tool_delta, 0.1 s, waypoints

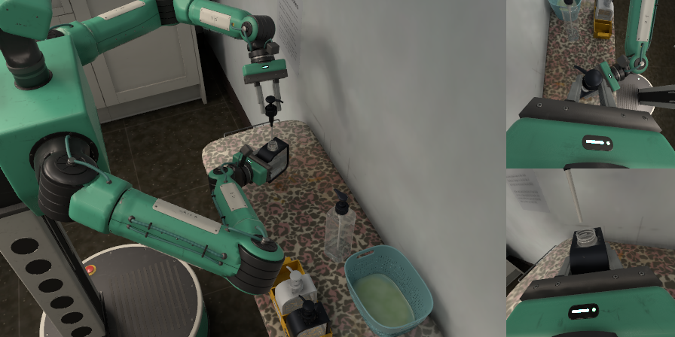R 0 1031 1044, 68 20 71, 72 0 -69, 50. L -6 861 1046, 12 76 -64, -98 -1 -20, 31. Base. Camera 1882, -4 72 69, 100 6 0

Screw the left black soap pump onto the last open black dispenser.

R500500500500500500490 L501500500500500501490 B500500500
